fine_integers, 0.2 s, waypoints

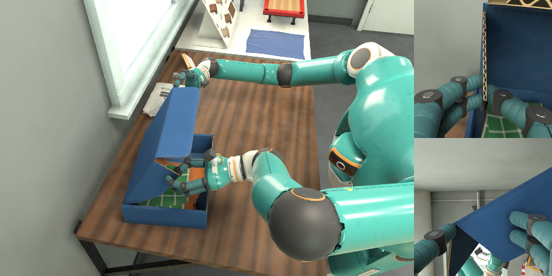R 610 -164 246, 35 92 15, 5 15 -99, 60, tips 0 -39 145, 12 38 147, -12 39 146. L 580 117 209, 96 4 -29, 6 -100 5, 0, tips 0 7 144, 12 -7 146, -12 -6 145. Base. Camera 465 564 825, 5 -69 -72, -100 -8 1
61027,-16361,24585,-13986,2609,-2983,6036,0,-3915,14534,1151,3805,14676,-1152,3858,14650,58046,11673,20904,25206,1178,18695,0,0,734,14443,1151,-658,14592,-1152,-607,14512,0,0,0

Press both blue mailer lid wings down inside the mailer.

60395,-16355,23901,-14047,2473,-2843,6030,0,-3890,14533,1152,3769,14673,-1152,3810,14663,57410,11932,19937,24810,1099,19428,11,0,-1973,12663,1151,1659,13392,-1152,1467,13388,-8,0,-1
